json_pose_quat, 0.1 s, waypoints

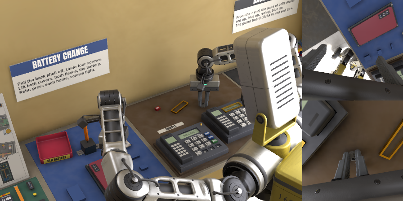R 475 -289 20, 0 0 -100, 79 62 0, 13. L 410 280 186, 0 0 -100, 45 -89 0, 110. Base. Camera -405 1052 1235, 52 -61 -60, -77 -64 -1
{"right": {"position": [0.475, -0.289, 0.020], "rotation": [0.003, -0.436, -0.900, 0.000], "gripper": 0.013}, "left": {"position": [0.410, 0.280, 0.186], "rotation": [0.001, 0.973, 0.231, 0.001], "gripper": 0.110}, "base": [0.000, 0.000, 0.000]}

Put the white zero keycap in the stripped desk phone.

{"right": {"position": [0.469, -0.281, 0.040], "rotation": [0.003, -0.386, -0.923, 0.001], "gripper": 0.000}, "left": {"position": [0.410, 0.280, 0.187], "rotation": [0.002, 0.973, 0.229, 0.001]}}
